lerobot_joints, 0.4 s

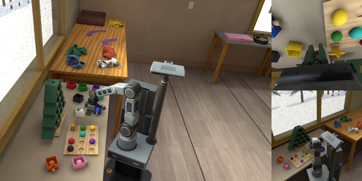R joints 99 -4 127 9 46 -39, 25 -352 109, 9 -21 -97, 91 41 -1, 15. Torso joints 393. Base. Camera 1379 351 1261, -83 -22 -51, -32 94 13
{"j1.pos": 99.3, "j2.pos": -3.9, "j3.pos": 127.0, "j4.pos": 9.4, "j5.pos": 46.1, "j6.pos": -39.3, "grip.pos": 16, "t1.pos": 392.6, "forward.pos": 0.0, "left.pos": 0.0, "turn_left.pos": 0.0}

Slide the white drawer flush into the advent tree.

{"j1.pos": 90.5, "j2.pos": -6.0, "j3.pos": 115.9, "j4.pos": 9.5, "j5.pos": 55.1, "j6.pos": -31.6, "grip.pos": 0, "t1.pos": 392.6, "forward.pos": 0.1, "left.pos": 0.0, "turn_left.pos": 0.0}
